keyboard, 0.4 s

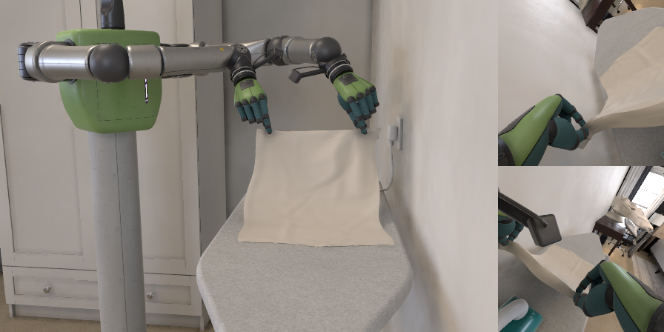R 45 150 1305, 32 95 -7, -2 -7 -100, 0, tips 16 39 123, 16 54 124, 7 44 65, -10 42 58, -21 41 52. L 266 147 1256, 36 93 0, -15 6 99, 0, tips 16 -40 123, 17 -55 125, 6 -45 65, -10 -42 58, -22 -41 53. Camera 1219, 0 18 98, 100 1 0

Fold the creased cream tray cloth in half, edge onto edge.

R> a3 r44 w24 k1 q1 l1 L> a3 r44 w24 k1 q1 j1
